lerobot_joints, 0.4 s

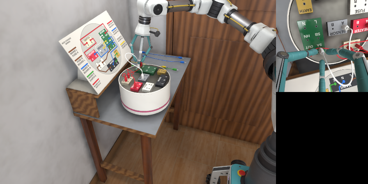R joints 122 43 -97 90 105 -85 0, 720 -210 959, 15 16 -98, 67 71 22, 24, tips 0 -19 199, 16 9 199, -16 10 199. Torso joints 200. Base. Camera 351 764 1553, 29 -73 -61, -94 -32 -7
{"j1.pos": 122.3, "j2.pos": 43.3, "j3.pos": -96.5, "j4.pos": 90.2, "j5.pos": 105.0, "j6.pos": -85.4, "j7.pos": 0.0, "grip.pos": 14, "thumb_x.pos": 0.0, "thumb_y.pos": -19.1, "thumb_z.pos": 199.4, "index_x.pos": 15.7, "index_y.pos": 9.1, "index_z.pos": 199.1, "middle_x.pos": -16.0, "middle_y.pos": 9.6, "middle_z.pos": 199.3, "t1.pos": 200.2, "forward.pos": 0.0, "left.pos": 0.0, "turn_left.pos": 0.0}

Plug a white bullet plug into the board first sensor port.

{"j1.pos": 122.1, "j2.pos": 43.0, "j3.pos": -96.8, "j4.pos": 90.2, "j5.pos": 104.4, "j6.pos": -85.4, "j7.pos": 0.2, "grip.pos": 7, "thumb_x.pos": 0.0, "thumb_y.pos": -11.4, "thumb_z.pos": 199.4, "index_x.pos": 10.4, "index_y.pos": 6.3, "index_z.pos": 199.1, "middle_x.pos": -10.5, "middle_y.pos": 6.1, "middle_z.pos": 199.3, "t1.pos": 200.2, "forward.pos": -0.1, "left.pos": 0.1, "turn_left.pos": 0.0}
